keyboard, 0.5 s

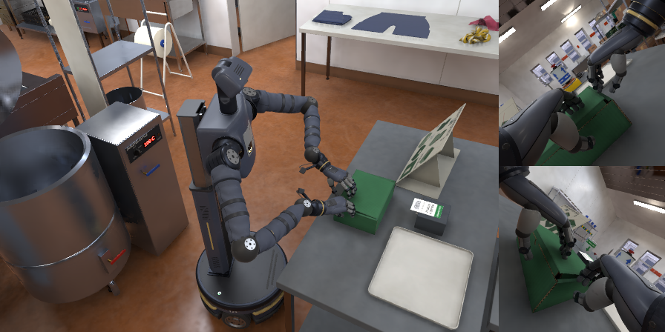R 300 1195 1115, 50 85 14, 82 -52 22, 17, tips 15 31 124, 20 63 125, 4 63 125, -13 63 121, -27 65 110. L 310 1194 1217, 33 88 -35, -60 48 64, 61, tips 15 -10 124, 22 -85 125, 4 -86 125, -12 -85 122, -27 -87 109. Base. Camera 2104, -5 63 77, 100 8 0

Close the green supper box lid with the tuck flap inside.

R> x15 index 0 -1 0 L> a1 f15 k1 l1 x2 index -1 0 1 middle 1 2 0
